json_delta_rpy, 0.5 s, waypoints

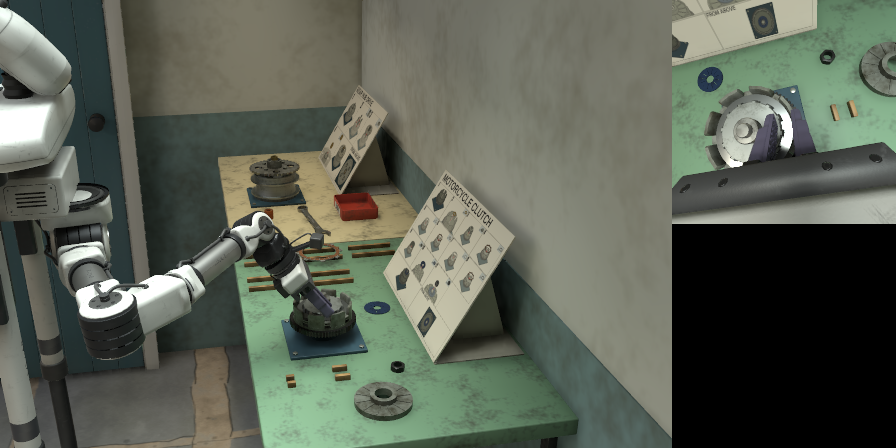R 713 -98 96, 62 -4 -79, -2 -100 3, 19. Base. Camera 483 -1480 848, 17 91 -38, 98 -18 -1

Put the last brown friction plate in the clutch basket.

{"arm": {"position": {"x": 4.2, "y": 18.5, "z": 34.8}, "rotation": {"roll": 0.5, "pitch": -0.2, "yaw": 0.4}, "grip": 0.27}, "base": {"forward": 0.1, "left": -0.2, "turn_left": 0.0}}
